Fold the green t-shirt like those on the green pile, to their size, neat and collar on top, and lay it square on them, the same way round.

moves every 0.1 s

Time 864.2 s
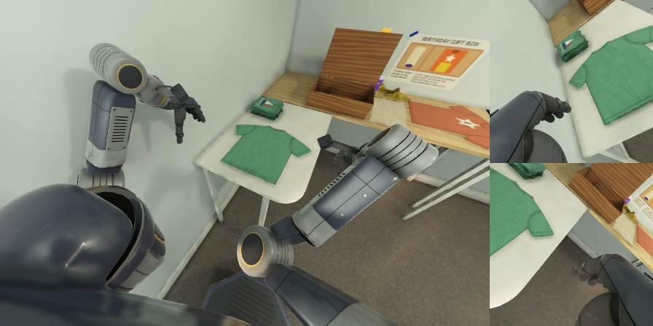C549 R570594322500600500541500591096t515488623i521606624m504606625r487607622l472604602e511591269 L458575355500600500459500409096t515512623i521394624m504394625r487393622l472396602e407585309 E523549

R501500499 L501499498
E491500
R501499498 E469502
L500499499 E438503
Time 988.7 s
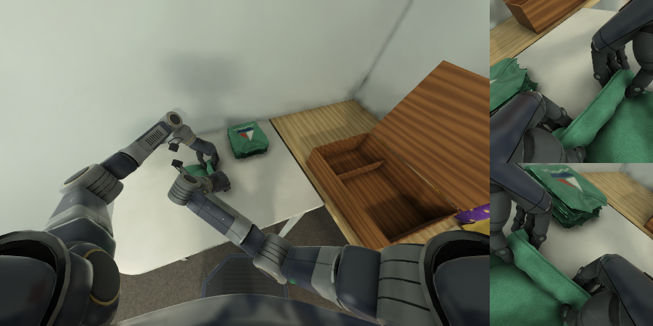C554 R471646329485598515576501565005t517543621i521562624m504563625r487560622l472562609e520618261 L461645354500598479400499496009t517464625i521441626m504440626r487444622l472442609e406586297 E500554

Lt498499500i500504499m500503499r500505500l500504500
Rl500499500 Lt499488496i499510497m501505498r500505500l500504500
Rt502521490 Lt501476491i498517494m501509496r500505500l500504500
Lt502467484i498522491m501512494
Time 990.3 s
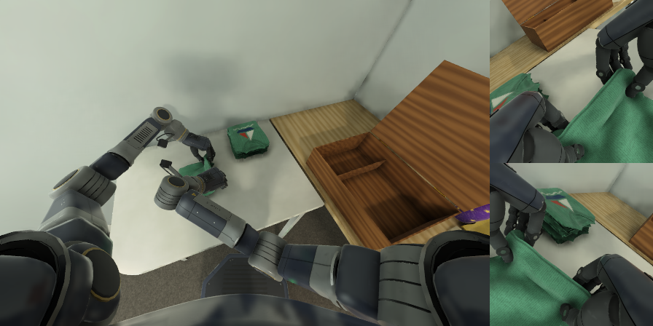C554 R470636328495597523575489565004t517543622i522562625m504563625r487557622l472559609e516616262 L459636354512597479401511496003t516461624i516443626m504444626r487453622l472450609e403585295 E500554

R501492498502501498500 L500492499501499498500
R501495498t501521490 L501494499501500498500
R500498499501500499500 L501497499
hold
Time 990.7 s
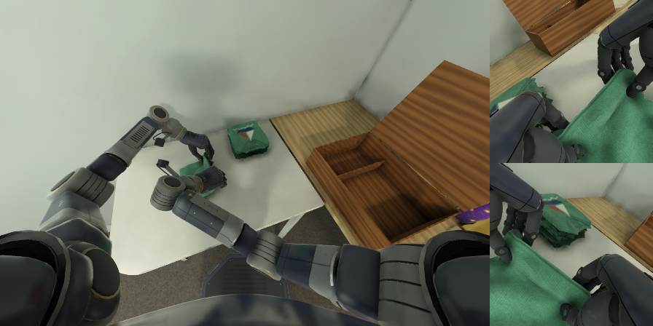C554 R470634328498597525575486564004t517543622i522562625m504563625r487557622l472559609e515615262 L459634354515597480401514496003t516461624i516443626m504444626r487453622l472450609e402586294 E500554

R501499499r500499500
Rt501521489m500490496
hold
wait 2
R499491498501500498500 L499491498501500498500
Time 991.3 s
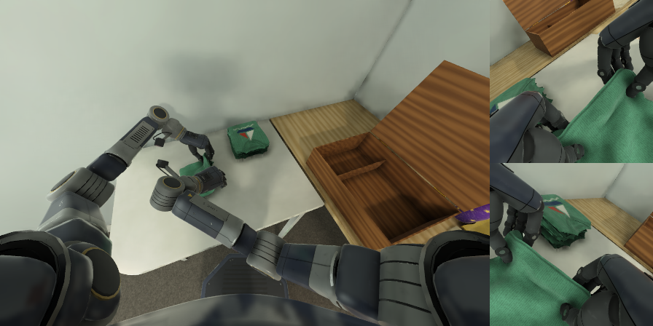C554 R470634328498597525575485564004t517543622i522562625m503563625r487557622l472559609e515615262 L459634354515597480401515496003t516461624i516443626m504444626r487453622l472450609e402586294 E500554

R498483498502500495500 L498482498502500495500
R497479497503500494500 L497479498503500494500
R497480497503499494500i499484494e488492500 L497480497503499494500
R497480497502499494500e487492496 L497480497502499493500
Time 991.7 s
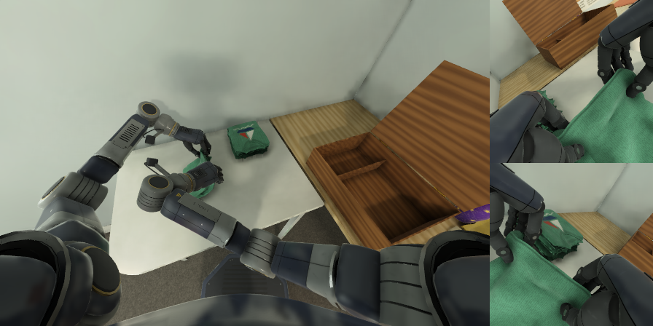C554 R468625327507596529573476564004t517544622i522562625m503563625r487557622l472559609e511612263 L458625353524596484403524496002t516461624i516442626m504444626r487453622l472450609e400586291 E500554

R498480497502500494500e487492495 L497480497502500493500
R498480498503500494500e487492494 L497480498503499494500
R498481498503499494500m501490496e488492494 L497480498503499494500
R498481498503499493500e489492494 L497480497502499494500
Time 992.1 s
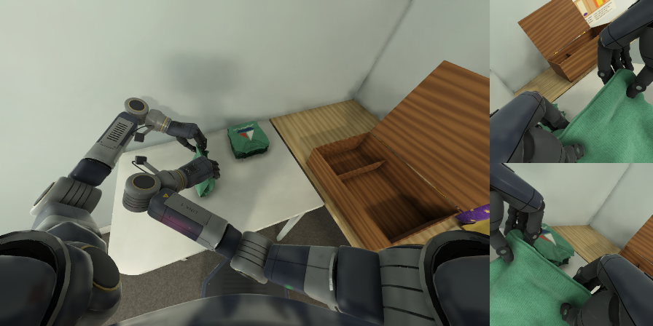C554 R467616327515593532569466564004t517544621i522562625m503563626r487557622l472559609e506609261 L456616353534593488406534496002t516461624i516442626m504444626r487453622l472450609e397586288 E500554

R499480498503499493500e489492494 L497481497502498494500
R499480497503498494500e490493494 L497481497503498494500
R498480497503498494500e490493493 L497480497503499494500
R498481498503499494500e490492493 L497480497503499494500e495498495
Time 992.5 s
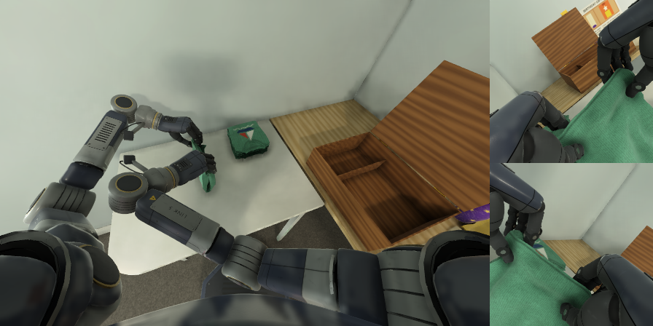C554 R466607327524590537564457564004t517544621i522562625m503563626r487557622l472559609e501605258 L455607352543590493410543496002t516461624i516442627m504444626r487453622l472450609e395587285 E500554

R499481498503499494500e491492494 L496480497503498494500
R499480497503498494500e492493493 L497481497503498494500
R499481498503498495500e493494493 L497482497502498494500
R499489498502499497500e495496496 L499488498501499496500
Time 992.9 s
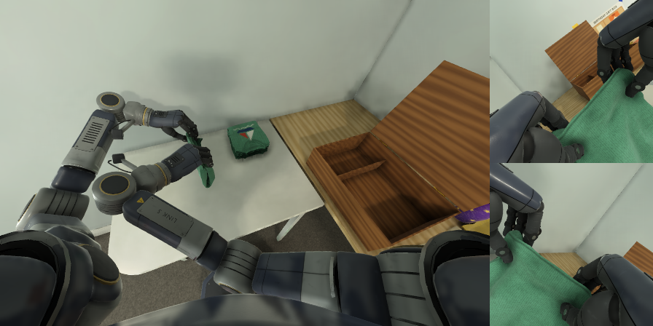C554 R466599327530586541559450564003t518544621i522562625m503563626r487557622l472559609e497602255 L453600352551586498414551495002t516461624i516442627m504444626r487453622l472450609e393587283 E500554

R501497499e498498499
hold
R501499499
hold
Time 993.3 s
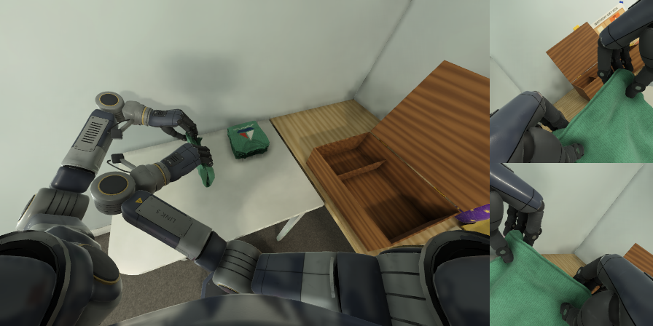C554 R465599327531586541558449563003t518544621i522562625m503563626r487557622l472559609e497602254 L454599352551586497414551495002t516461624i516442627m504444626r487453622l472450609e393587282 E500554

hold
hold
hold
hold
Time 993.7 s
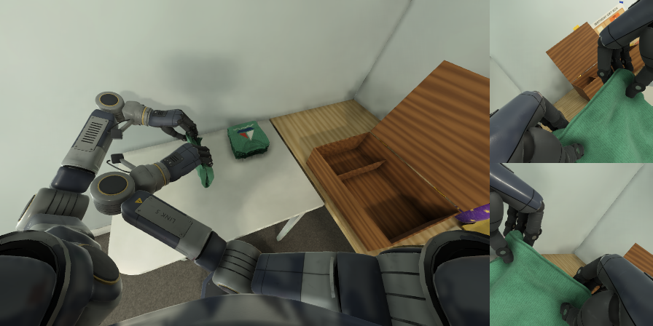C554 R465599326530586541558449563003t518544621i522562625m503563626r487557622l472559609e497602254 L454599352551586497414551495002t516461624i516442627m504444626r487453622l472450609e393587282 E500554

hold
hold
hold
hold
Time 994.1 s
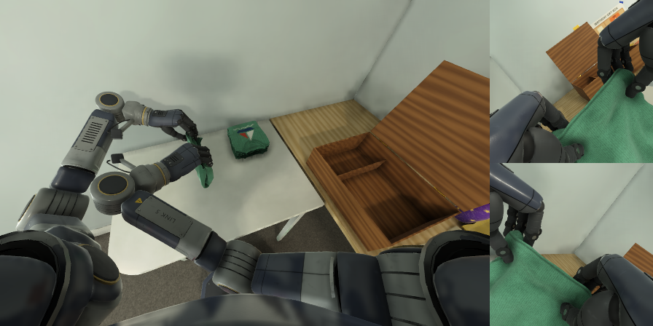C554 R465599326530586541558449563003t518544621i522562625m503563626r487557622l472559609e497602254 L454599352551586497414551495002t516461624i516442627m504444626r487453622l472450609e393587282 E500554

hold
hold
hold
hold
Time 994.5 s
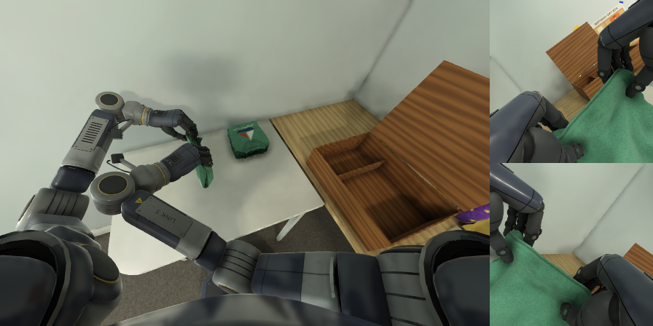C554 R465599326530586541558449563003t518544621i522562625m503563626r487557622l472559609e497602254 L454599352551586497414551495002t516461624i516442627m504444626r487453622l472450609e393587282 E500554

R504496502501498500500 L502496502500498500500
R507493506501496499500e503503498 L502492504500496500500
R509492509500494499500e502503495 L503491506501495500500
R509491511500493500500e504505497 L504491508501493499500
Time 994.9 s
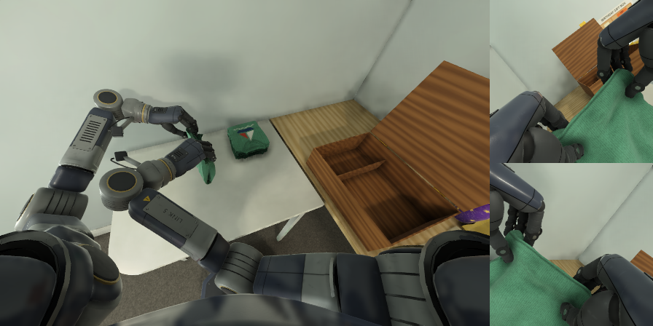C554 R468597329529586543554449566003t518544621i522562625m503563626r487557622l472559609e498604253 L454597354551586500414551491002t516461624i516442627m504444626r487453622l472450609e393586282 E500554

R511491513501493500500 L504491510501492499500
R512492515501492499500 L504492511501492499500
R513492517501491499500 L505492512501491499500
R514492518501491499500 L506492512500490499500
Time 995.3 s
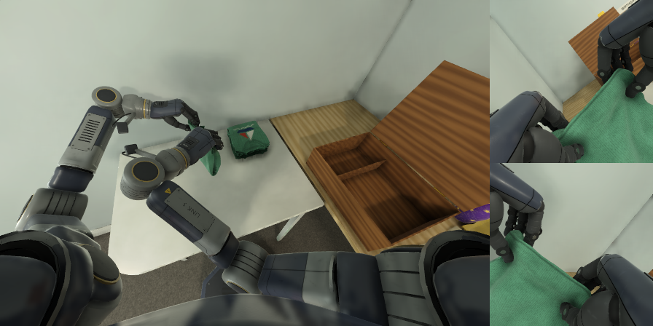C554 R472594337524585547545448572003t518544621i522562625m503563626r487557622l472559609e502607254 L456594359552585508417553481002t516461624i516442627m504444626r487453622l472450609e393586282 E500554

R515493520501490499500 L507493513501489499500
R516495522501489499500 L507494514501488499500
R517497523501488500500 L507496514501488499500
R517498524501488500500 L508498515501488499500e499500499
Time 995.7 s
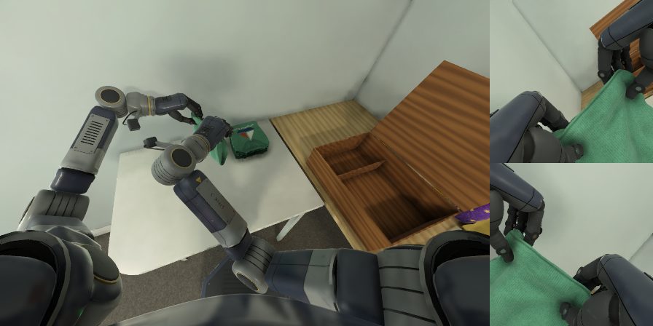C554 R479591348515585551530447579003t519544621i522562625m503562626r487557622l472559609e507611257 L459591367551584518423554465002t515461624i516442627m504444626r487453622l472450609e393587282 E500554

R517498525502487499500l500499500 L509499515501487499500
R517498526502487499500 L508499516501486500500
R518499527501487500500 L509499516501487500500
R518499528501486500500 L510498516502487499500
